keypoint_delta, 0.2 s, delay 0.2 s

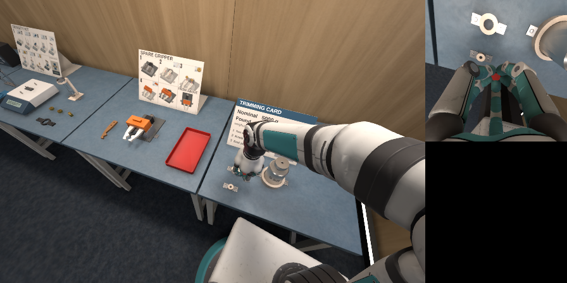R 130 626 307, -1 100 1, 56 1 -83, 13, tips 0 -14 146, 13 -4 146, 8 12 147, -9 12 146, -14 -5 146. Base. Camera 750, 0 80 60, 100 0 0

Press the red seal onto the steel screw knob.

R573439517507501489493501510t500511494i485506491m490486490r511486490l514505491 B500500500
